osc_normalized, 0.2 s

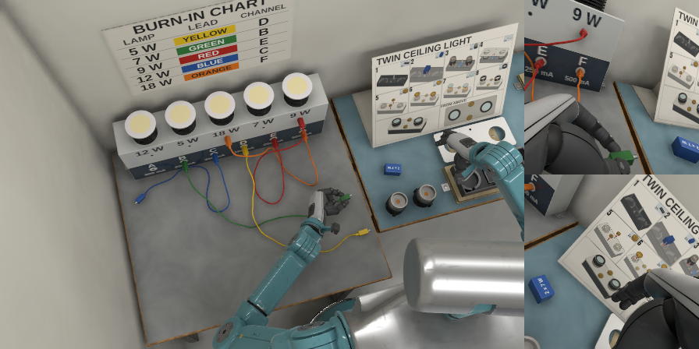R 443 -271 154, -8 0 -100, 100 0 -8, 96, tips 15 -12 123, 21 106 124, 4 106 125. L 444 15 55, 8 -86 -51, -99 -14 9, 0, tips 16 -38 124, 15 -62 125, 6 -44 70. Base. Camera 63 342 1445, 35 -9 -93, -27 -96 -1

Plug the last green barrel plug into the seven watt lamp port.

[0.000, 0.000, 0.000, 0.000, 0.000, 0.000, -1.00, 0.000, 0.000, 0.000, 0.000, 0.000, 0.000, 0.000, 0.000, 0.000, 0.082, 0.102, 0.062, -0.072, 0.087, 0.184, 1.00, 0.000, 0.011, 0.004, 0.000, -0.010, 0.003, 0.000, -0.001, -0.016, 0.000, 0.000, 0.000]
